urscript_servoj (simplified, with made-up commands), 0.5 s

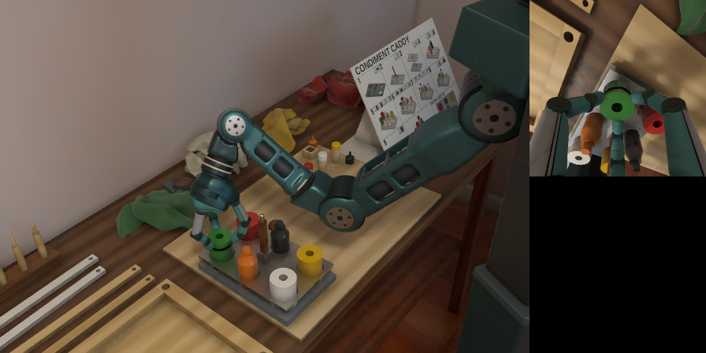R joints -50 36 95 39 -109 133, 336 407 102, 0 0 -100, 47 -88 0, 43, tips 0 -31 151, 26 15 151, -25 14 151. Torso joints 605. Base. Camera -532 614 887, 76 -28 -59, -37 -93 -5
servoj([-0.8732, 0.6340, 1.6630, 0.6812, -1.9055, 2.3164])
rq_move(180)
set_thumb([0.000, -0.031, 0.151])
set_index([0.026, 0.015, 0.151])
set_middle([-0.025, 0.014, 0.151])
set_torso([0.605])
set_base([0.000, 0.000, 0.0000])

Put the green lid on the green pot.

servoj([-0.8675, 0.6103, 1.6545, 0.6831, -1.8766, 2.2932])
rq_move(206)
set_thumb([0.000, -0.009, 0.142])
set_index([0.000, 0.000, 0.138])
set_middle([0.000, -0.001, 0.138])
set_base([0.000, 0.000, 0.0003])
